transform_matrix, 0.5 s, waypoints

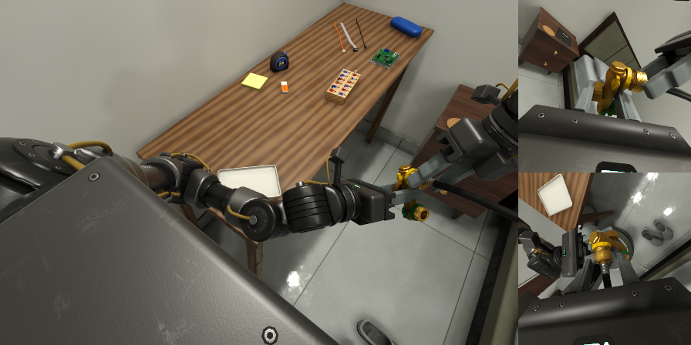R 490 -17 258, -23 29 -93, 63 -68 -37, 43. L 501 0 202, 80 -59 -13, -38 -66 64, 36. Camera 108 45 645, 46 37 -81, 62 -78 0
right matrix: 0.738 0.634 -0.233 0.490 0.675 -0.680 0.288 -0.017 0.024 -0.370 -0.929 0.258; gripper: 0.043
left matrix: 0.463 -0.382 0.800 0.501 0.464 -0.664 -0.586 0.000 0.755 0.642 -0.130 0.202; gripper: 0.036

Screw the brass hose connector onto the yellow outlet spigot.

right matrix: 0.535 0.844 -0.023 0.491 0.841 -0.530 0.108 -0.015 0.079 -0.077 -0.994 0.257; gripper: 0.003
left matrix: 0.462 -0.383 0.800 0.500 0.466 -0.663 -0.586 0.000 0.755 0.644 -0.128 0.203; gripper: 0.000
